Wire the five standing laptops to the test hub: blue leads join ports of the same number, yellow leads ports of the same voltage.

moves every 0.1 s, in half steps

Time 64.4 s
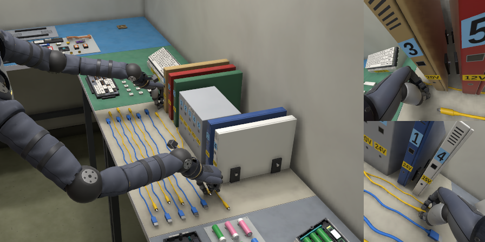C530 R525743553502599517591491541000t515539624i516558625m507544567r490541559l479540554e442684484 L479743700518598492439504421000t514465625i517452625m506456574r490460566l479461560e377682674

Lt502481494i502512495l501500497
Lt502487496i501505498m500500497r500500497
Rt499507498 L500518504t502491497i500499500m500500497r500500497l500499498
Li500499500m500500498r500499499
Lt502488496i501502499r500499499
Lt502487496i501504498m500500499r500499499
Lt502486496i501505498m500500498r500499498l500500499
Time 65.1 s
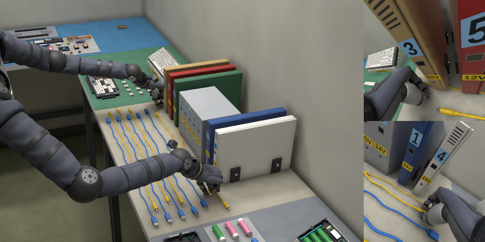C530 R525743553502599517591491541000t515539624i516558625m507544567r490541559l479540554e442684484 L479743700518598492439504421000t514464625i518455623m506456569r490459561l478460555e377682674

Lt502486495m500500497l500500498
Li501504498r500500498
Lr500500499
Lt502484494i502506496m500500499r500500499l501499499
Lt502483494i502507496m500499498r500499498
Lt502482493i501508495l500499498
hold
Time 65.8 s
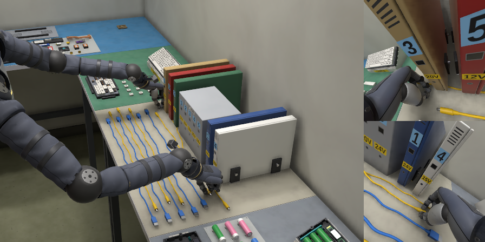C530 R525743553502599517591491541000t515539624i516558625m507544567r490541559l479540554e442684484 L479744700518598492439504421000t514460623i524457622m506455565r490458558l479459553e377682674

L500504504501506502500t501491496i496503498m500500501r500500501l500500501
L501490502501514502500t502506501i495489502m500501505r500501505l501501504
L505476502501522502500t501517504i494479504m500502508r500501504l501503505
L506472504502530504500t502518504i495479504m500501508r500502506l500502505
Rt501508497i501493498 L509482509500534504500i497486502r500501505l500501504
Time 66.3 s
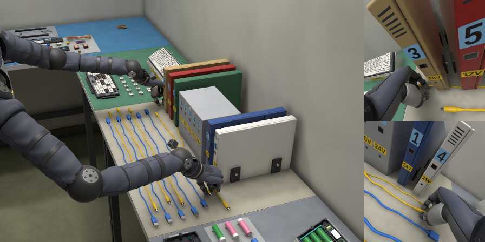C530 R525743553502599516591491541000t514538625i516558625m507544567r490541559l479540554e442684483 L479740700514599490427504431003t513467624i518440626m506457572r490459562l479461557e376680677

L510492515500534504500t501504500r500501503
L512494519502534504500t501500500i499500500r500500502
L513494518501534502500i499501500
L512496514501528502500i499502500
L508498512503522501500t500499500
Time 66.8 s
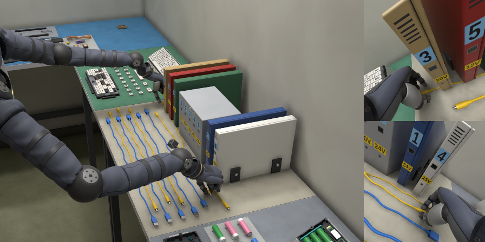C530 R525743553502599516591491541000t515538624i516558625m507544567r490541559l479540554e442684483 L482738705508599487410501456010t514471624i516436626m506457574r490460566l479461559e383675675

L505500506
L502500504500504500500t500499500i499500500
hold
Lt500499500
L501502497501500502500t501499500
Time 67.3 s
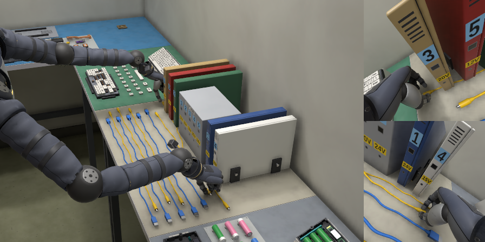C530 R525743553502599516591491541000t515538624i516558625m507544567r490541559l479540554e442684483 L483738706507599487408501462008t514469624i515437626m506457574r490460566l479461559e385674674

L504506496504502503500
L509510491504506504500
L509518491504506504500
L507522492504504503500
L504520496
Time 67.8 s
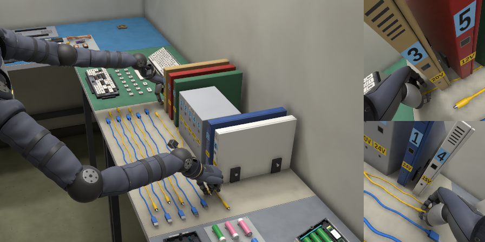C530 R525743553502599516591491541000t515538624i516558625m507544567r490541559l479540554e442684483 L484742704503599490406500465007t515469624i515437626m506457574r490460566l479461559e388674671

L502514499
hold
hold
L502502499
hold
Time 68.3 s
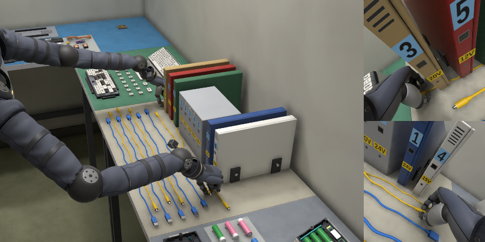C530 R525743553502599516591491541000t515538624i516558625m507544567r490541559l479540554e442684483 L484743704503599490406500465007t515469624i515437626m506457574r490460566l479461559e390675670

hold
L500504500t500498500i500503500
Lt500496500i501505500
L500506500
L500508500t500496500i501506499
L499510498501500502500t500496500i501507499
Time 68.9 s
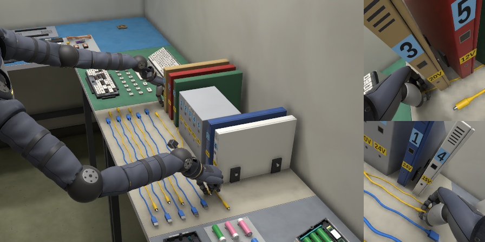C530 R525743553502599516591491541000t515539624i516558625m507544567r490541559l479540554e442684484 L484743704504599491406501465002t515465624i516439626m506457574r490460566l479461559e390674669

Lt500501500
hold
Li501507499
Li501507499
Lt500497499i501505498
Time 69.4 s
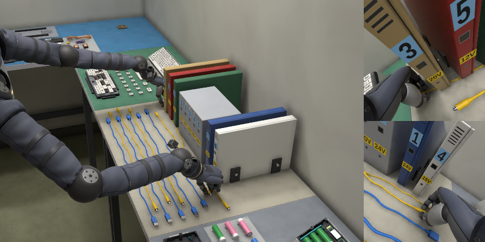C530 R525743553502599516591491541000t515539624i516558625m507544567r490541559l479540554e442684484 L485743704504600491406501465002t515466624i516443627m506457574r490460566l479461559e390674669

Lt501491498i502511496m500500498r500500498l500500499
L495506498t501485495i502516493m500500497r500500497l501500497
L495502498500500500500t501485495i502515494m500500497
L495500498499498498500t501490497i502511496m500500497r500500497
L495500498501496497500t500496499i501506498m500500497r500500497l500500498
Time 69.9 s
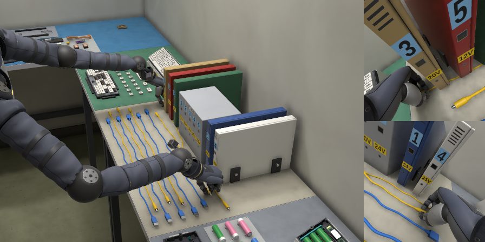C530 R525743553502599516591491541000t515539624i516558625m507544567r490541559l479540554e442684483 L484743703505599491407501464000t515462623i516447625m506456570r491460563l479461556e388676671

L497502499502496499500m500500497l500499498
L497502499500494500500r499499498
L495502498499488498500e481500516
L489504496498480496500
L487504496496472496500t501494498i501507497
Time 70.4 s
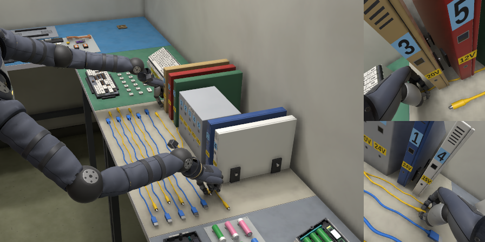C530 R525743553502599516591491541000t515539624i516558625m507544567r490541559l479540554e442684483 L482743703509599491412503453000t515463624i516446625m507456568r490459560l479460555e383677674

L485504492493466495500t501493498i502508497
L486504489491464496500t501492498i502510497r500499499
L487506488493464495500t501491497i502511496m500500499l500499499
L488506486494466496500t501495498i501508497
L488508486495468498500t500497499i500506498
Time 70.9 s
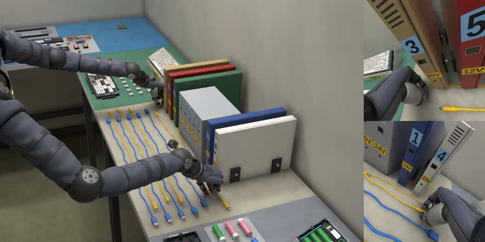C530 R525743553502599516591491541000t515539624i516558625m507544567r490541559l479540554e442684483 L479743700517598489432504427000t516458622i517449624m507456567r490458559l478459554e376680677

L492510488497478499500m500500501r500500501l501501501
L496510491500488500500
L495512494499494503500t500496499i501508497
Lt501495499i502509497m500500499r500500499
Lt501494498i502511496l500499499
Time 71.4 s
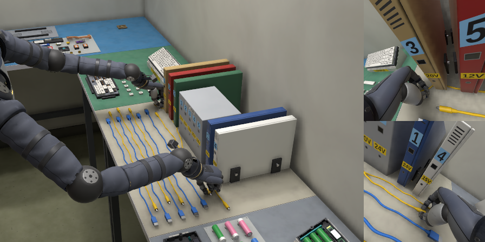C530 R525743553502599516591491541000t515539624i516558625m507544567r490541559l479540554e442684483 L478743699519598491439504421000t515458623i517447625m507456567r490459560l479460555e375682676

Lt501493498i502512496m500499498
L498512496t501492497i502513495r500499498l500499498
Lt501491496i502515494m500499498
L498514496501500502500t501489496i502516493m500500499
L496518496503500501500t501489496i503517493
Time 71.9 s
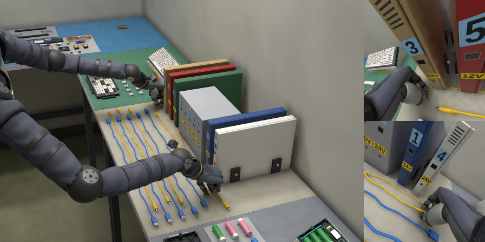C530 R525743553502599516591491541000t515539624i516558625m507544567r490541559l479540554e442684483 L479743699520598492439505421000t515458623i516448625m507455565r490458558l478459553e375682676

L494520496t502488495i504518492
L492520497t502487495i504519492m500500499r500500499
L490522498t502485494i504520491l500500499
L488522499t502484493i504521490r500499499
L485522501t502483493i504522490m500500499
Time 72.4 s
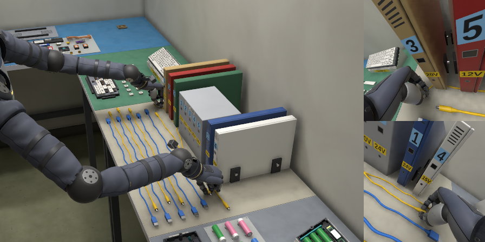C530 R525743553502599516591491541000t515539624i516558625m507544567r490541559l479540554e442684483 L478743699521597492439507421000t515457622i517448626m507455564r490458557l478459552e374682676

L483522502i504523489r500499499l500499499
L481522503
L480522505m500499499
L478522509
R499504503 L478524509
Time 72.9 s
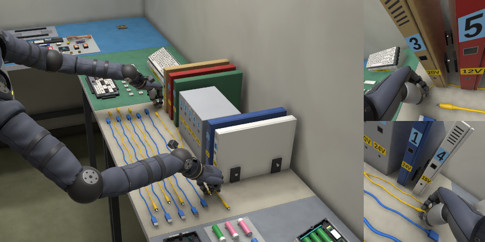C530 R525743553502599517591491541000t515539624i516558625m507544567r490541559l479540554e442684483 L477743699522597492439507421000t515456622i518447626m507455563r490457556l478458551e372682677

L478524509t502484493
L477524512
Li503525488
hold
hold
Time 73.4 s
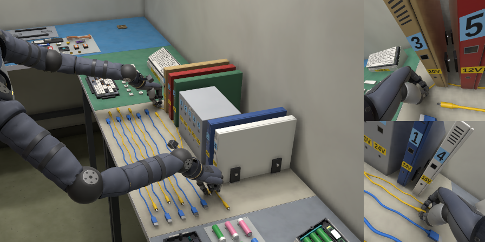C530 R525743553502599517591491541000t515539624i516558625m507544567r490541559l479540554e442684483 L476743699522597492439507421000t515455622i518447626m507454563r490457556l478458551e371683678

hold
L480526510
L479528511
L478532509
L476534510
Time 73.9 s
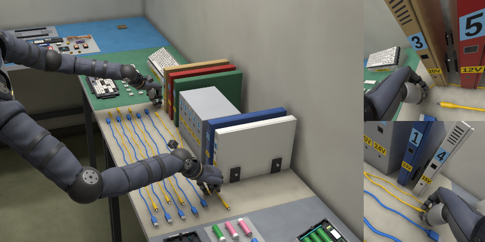C530 R525743553502599517591491541000t515539624i516558625m507544567r490541559l479540554e442684483 L476743698522597492439507421000t515455622i518447626m507454563r490457556l478458551e371683678

R501502502 L473536509
L469538509
L465538511
L463540512
L463540512
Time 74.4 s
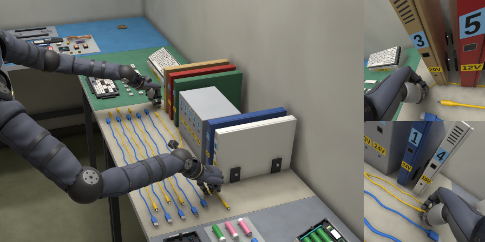C530 R525743553502599517591491541000t515539624i516558625m507544567r490541559l479540554e442684483 L475742698523597492438508422000t515454622i518445627m507454563r490457556l478458551e369683678

L462540514
R500504504 L465542515
hold
R499502503 L468544512
L466544513
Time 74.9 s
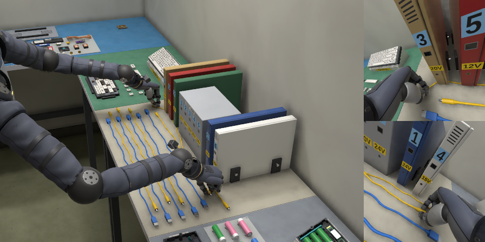C530 R525743553502599517591491541000t515539624i516558625m507544567r490541559l479540554e442684483 L474742698524597492438509422000t515453622i518445627m507454563r490457556l478458551e368683679

Lr499500499
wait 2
L467544514
L462544514
L461544515t502489496i502524490m500500499r500499499l500500499
L459544516t501499499i501515495m500499497r500499498l500499498
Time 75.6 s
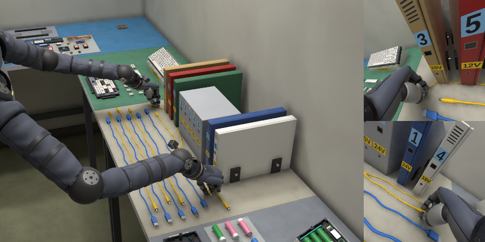C530 R525743553502599517591491541000t515539624i516558625m507544567r490541559l479540554e442684483 L474742698524597492438509422000t515453622i519444627m507454563r489457556l478458551e367683679

L457544517t500506501i499509497m500500498r500499499l500500499
L458544519m500501502r500501502l501501502
L459544521t500502500i498514495m500502505r500502504l501502504
L458544523t500498500i498518495m500502506r500502505l501502504
L459544525t501496499i499520494l501501503
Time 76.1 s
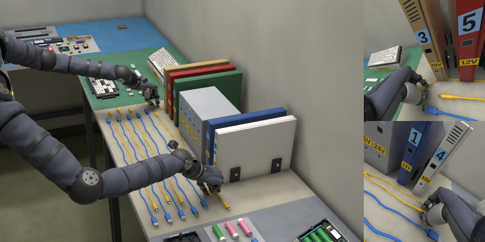C530 R525743552502599517591491541000t515539624i516558625m507544567r490541559l479540554e442684483 L472742697525597491438509422000t515456622i520437628m507456565r490458558l478459553e365683680

L457544526500494513500t501495499i499523493
R500502504 L458544528t500499500i498519494m500500501r500500501
Li498518494m500500502
Lt500499500i498519494m500500501
Lt500501501i498517495
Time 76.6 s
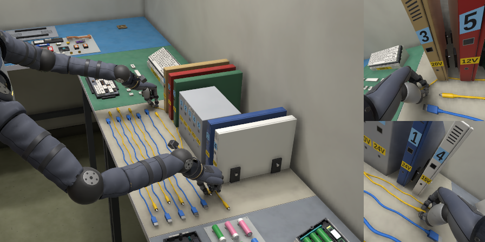C530 R525743552502599517591491541000t515538624i516558625m507544567r490541559l479540554e442684484 L471742697525596491438509422000t516453622i520439628m507457568r490458560l478460555e364683680

Lm500500501r500501501l500500501
Lt500501500i498518494
Rt499507498i501492498 Lt500499499i498519494
L462544526t500497499i498520494m500500499l501500500
L461544524t500497499i499522493r500499499l501500499
